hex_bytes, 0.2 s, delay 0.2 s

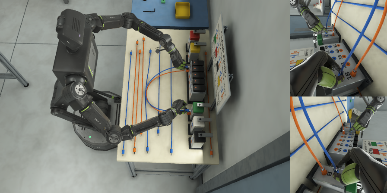R 226 1502 599, 75 67 0, 1 -1 100, 3, tips 14 32 125, 16 56 126, 7 45 62, -11 43 56, -22 42 50. L 242 1501 904, 76 64 -3, 4 -1 100, 1, tips 15 -35 124, 16 -57 126, 6 -45 63, -10 -43 56, -22 -41 51. Base. Camera 1607, -1 91 42, 100 1 0

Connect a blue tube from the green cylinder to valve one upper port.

7DC7FF82A815800813FFF8008008008008008008008008008008008008008008007E2803829800800800FF2800800800800800800800800800800800800800800800800800800
